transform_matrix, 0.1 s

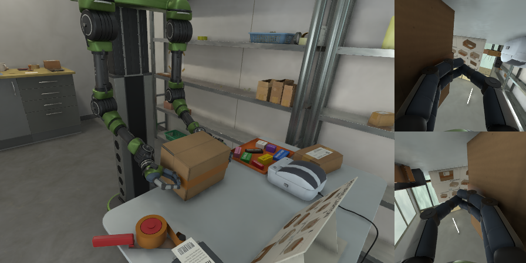R 558 -171 109, 91 35 -20, -34 94 8, 0, tips 0 -5 145, 12 3 146, -12 3 146. L 561 155 107, 91 -37 -21, 36 93 -7, 0, tips 0 5 144, 12 -3 145, -12 -3 146. Base. Camera 1148 -639 666, -66 64 -39, 68 73 4
right matrix: -0.219 -0.340 0.915 0.558 0.008 0.937 0.350 -0.171 -0.976 0.084 -0.202 0.109; gripper: 0.000; thumb: 0.000 -0.005 0.145; index: 0.012 0.003 0.146; middle: -0.012 0.003 0.146
left matrix: -0.222 0.362 0.905 0.561 0.010 0.929 -0.369 0.155 -0.975 -0.073 -0.210 0.107; gripper: 0.000; thumb: 0.000 0.005 0.144; index: 0.012 -0.003 0.145; middle: -0.012 -0.003 0.146
base: 0.000 0.000 0.000

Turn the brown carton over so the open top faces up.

right matrix: -0.357 -0.324 0.876 0.556 0.007 0.937 0.349 -0.167 -0.934 0.131 -0.332 0.114; thumb: 0.000 -0.003 0.144; index: 0.012 0.002 0.145; middle: -0.012 0.006 0.146
left matrix: -0.357 0.340 0.870 0.560 0.003 0.932 -0.363 0.152 -0.934 -0.127 -0.334 0.114; thumb: 0.000 0.003 0.144; index: 0.012 -0.005 0.146; middle: -0.012 -0.001 0.145
